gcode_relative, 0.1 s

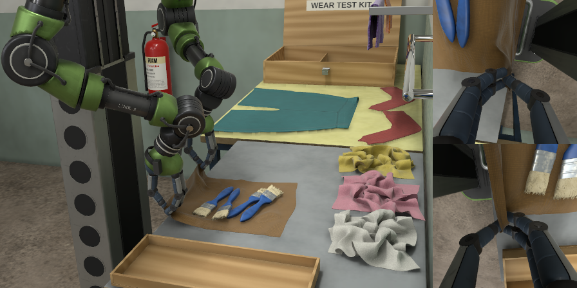R 133 -151 845, 4 0 -100, 100 4 4, 0, tips 0 -6 146, 12 5 148, -12 1 146. L 125 103 859, 6 0 -100, -100 -3 -6, 0, tips 0 5 146, 12 -4 147, -12 -5 148. Base. Camera 628 -1185 1405, -32 89 -34, 95 32 -5

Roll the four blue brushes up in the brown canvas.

T1 G91 G1 X-3.5 Y-0.7 Z-2.7 A0.0 B0.3 C0.0 S0.0
T2 G91 G1 X-4.0 Y0.2 Z-5.0 A0.0 B0.3 C0.2 S0.0
